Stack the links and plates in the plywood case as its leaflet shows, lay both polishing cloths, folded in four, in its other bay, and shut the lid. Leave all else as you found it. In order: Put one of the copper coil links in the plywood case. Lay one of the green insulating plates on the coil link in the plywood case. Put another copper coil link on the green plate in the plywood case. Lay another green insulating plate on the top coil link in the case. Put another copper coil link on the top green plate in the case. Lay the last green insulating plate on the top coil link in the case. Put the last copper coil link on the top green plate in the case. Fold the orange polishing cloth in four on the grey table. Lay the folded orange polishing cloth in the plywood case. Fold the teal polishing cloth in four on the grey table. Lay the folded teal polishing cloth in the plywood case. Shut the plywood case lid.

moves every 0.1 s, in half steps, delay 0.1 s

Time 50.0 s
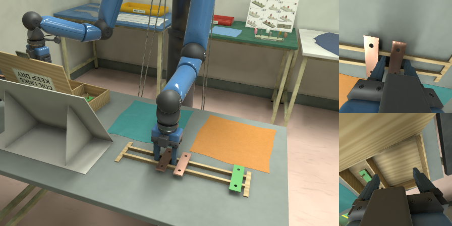C530 R368633545500600500419500559094e426593597 L507663447499600500405500532045e529593523

hold
hold
L500496500
L500476500
L497452502
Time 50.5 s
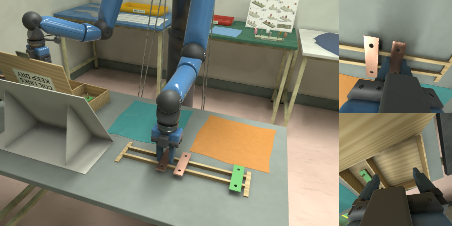C530 R368633545500600500419500559094e426593597 L507663447500600500405500532032e529593523

L485434516
L470428530
L455448544
L444474555502502499500
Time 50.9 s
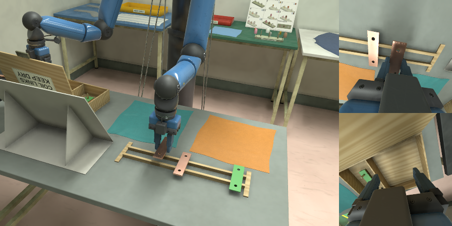C530 R368633545500600500419500559094e426593597 L503650450499600499405500532032e529594527

L439490558
L439498558500502500500
L439500558
L439498558501502502500
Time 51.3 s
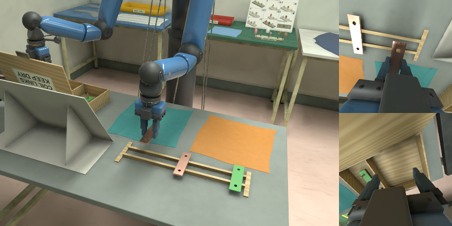C530 R368633545500600500419500559094e426593597 L490647463500600499406501533032e527596534

L437498560
L437500560500502500500
L439498558500502500500
L439498558501502502500
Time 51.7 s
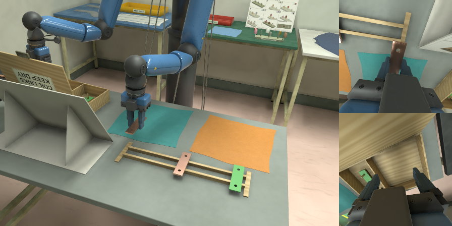C530 R368633545500600500419500559094e426593597 L477647477500600499406501534032e526597539

L439498558501502502500
L439498558
L439498558500502500500
L439498558
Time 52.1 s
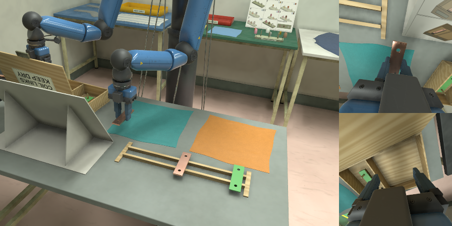C530 R368633545500600500419500559094e426593597 L463647490500600500406500535032e523597542

L437498560501502502500
L439498558501502502500
L439498558500502500500
L439498558500502500500
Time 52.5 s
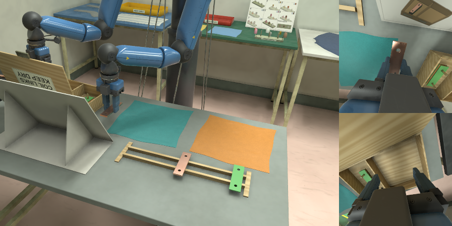C530 R368633545500600500419500559094e426593597 L449647503500600500407500537032e518597544

L439498558501502502500
L439498558501502502500
L439498558
L439498558500502500500
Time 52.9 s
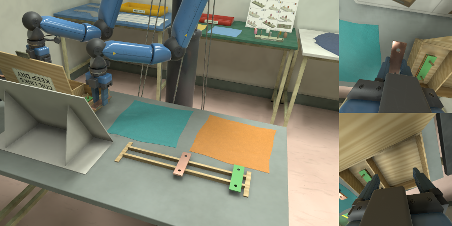C530 R368633545500600500419500559094e426593597 L436647517500600500408500538032e510595545

L439498558
L440496557501502502500
L452496549501502502500
L465498536
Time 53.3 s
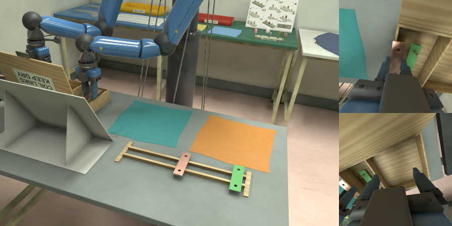C530 R368633545500600500419500559094e426593597 L422647530500600500408500539032e500591548

L480498520
hold
hold
hold
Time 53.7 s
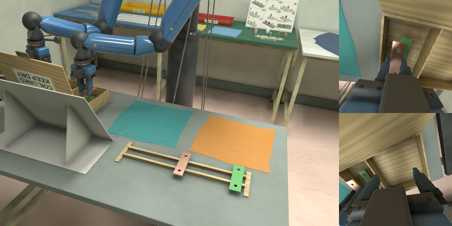C530 R368633545500600500419500559094e426593597 L417647535500600500408500540032e496589549

hold
hold
hold
L488506504
L474514509
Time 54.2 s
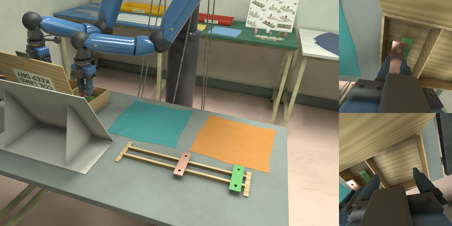C530 R368633545500600500419500559094e426593597 L417648535500600500408500540032e496589549

L471516512500502500500
L474516509
L486514505
L497512502
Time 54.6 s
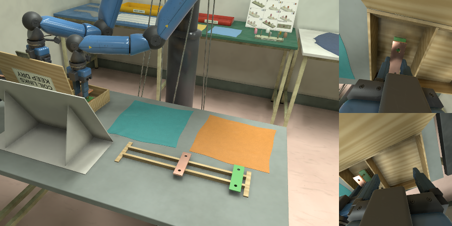C530 R368633545500600500419500559094e426593597 L411652537500600500409500540032e490585549

L503512500
L502514499
L500518500
L500522500
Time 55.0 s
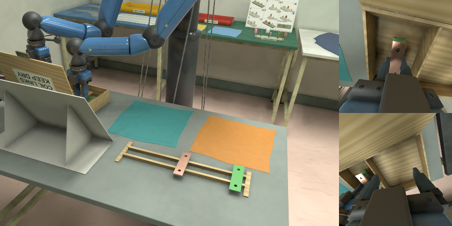C530 R368633545500600500419500559094e426593597 L411655537500600500408500540032e489585549

L500520500
L500516500
hold
hold
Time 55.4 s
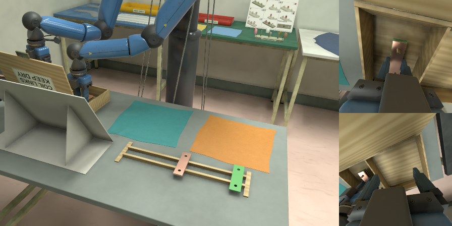C530 R368633545500600500419500559094e426593597 L411660537500600500409500540032e488584549

L500498500
hold
L500500500500500500511
hold
hold
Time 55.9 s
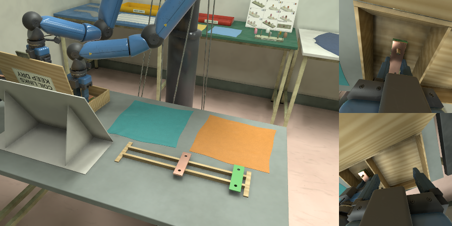C530 R368633545500600500419500559094e426593597 L411660537500600500409500540032e488584549

hold
L501496502500500500511
L503476500
L506454495
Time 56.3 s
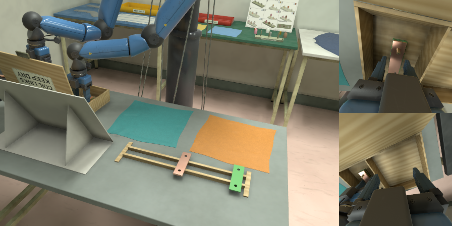C530 R368633545500600500419500559094e426593597 L411660537500600500409500540049e488584549

L532446479
L560448460500498500500
L585468444
L600490433499498498500
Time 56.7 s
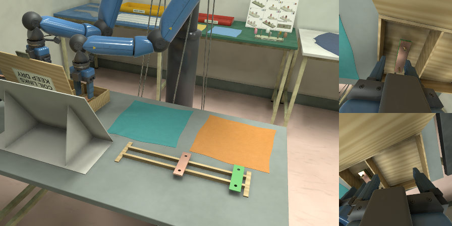C530 R368633545500600500419500559094e426593597 L416650534500600500408500540054e497589548

L606500431
L606502431499498498500
L606502431
L606502431500498497500
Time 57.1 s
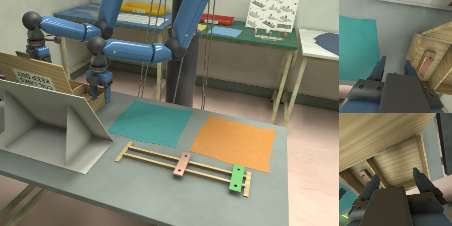C530 R368633545500600500419500559094e426593597 L440647517499600500408500539054e514596546

L604502429
L606502428500498500500
L607502430500496500500
L606500431
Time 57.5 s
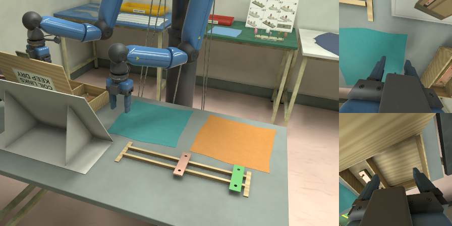C530 R368633545500600500419500559094e426593597 L460647503500600500407500538054e527599548

L604500429
L604502429499498498500
L604502429
L606502428499498498500
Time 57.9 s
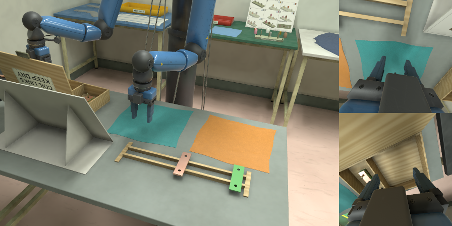C530 R368633545500600500419500559094e426593597 L485647485499600500407499536054e533600548

L606500428
L604500429499498498500
L606500428
L606502428499498498500
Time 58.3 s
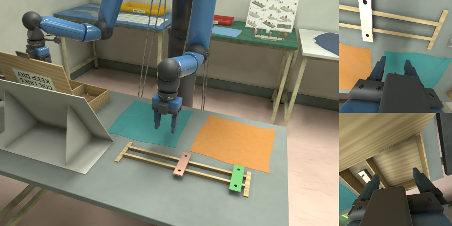C530 R368633545500600500419500559094e426593597 L508647470499600500406499534054e535599544

L606500428
L606500428499498498500
L606500428499496498500
L604502429
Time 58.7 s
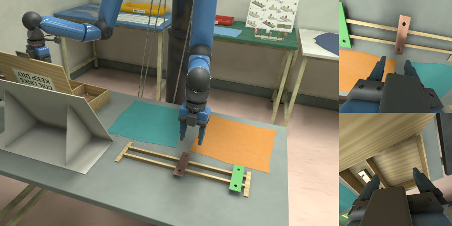C530 R368633545500600500419500559094e426593597 L531647454499600500406499533054e538597533

L601506432
L598514434499498498500
L584524445
L569534456
